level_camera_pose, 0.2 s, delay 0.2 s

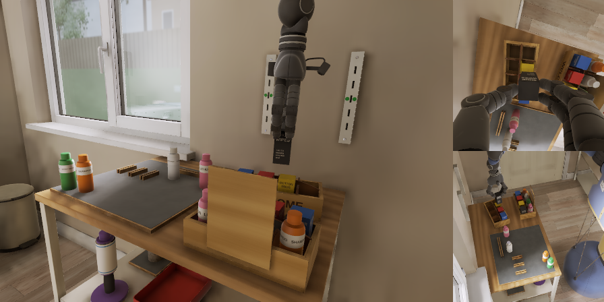R 143 87 602, -1 100 0, -28 0 -96, 35, tips 0 -29 176, 15 28 178, -15 29 178. Base. Camera 300, 1 24 97, 100 -4 0
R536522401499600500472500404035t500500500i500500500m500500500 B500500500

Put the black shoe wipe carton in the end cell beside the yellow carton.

R552525396501600500468500405021t500506499i500494498m500496498
